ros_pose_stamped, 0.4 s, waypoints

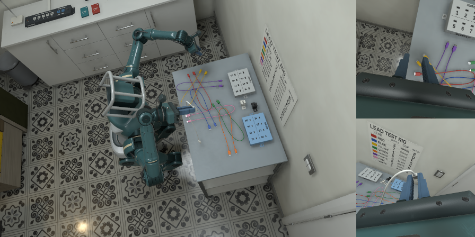R 390 -233 593, 95 6 -32, 24 -81 54, 11. L 526 355 174, 44 -1 -90, 0 -100 1, 29. Base. Camera 401 -760 1699, -6 41 -91, 97 -20 -16
right_pose: {position: {x: 0.3895, y: -0.2332, z: 0.5932}, orientation: {x: 0.767, y: 0.269, z: 0.561, w: 0.158}}
right_gripper: {position: 0.0108}
left_pose: {position: {x: 0.5263, y: 0.3555, z: 0.1737}, orientation: {x: 0.974, y: 0.000, z: 0.228, w: 0.004}}
left_gripper: {position: 0.0292}
base: {forward: 0.0000, left: 0.0000, turn_left: 0.000}

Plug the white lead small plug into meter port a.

right_pose: {position: {x: 0.3858, y: -0.2291, z: 0.5966}, orientation: {x: 0.767, y: 0.268, z: 0.562, w: 0.157}}
right_gripper: {position: 0.0003}
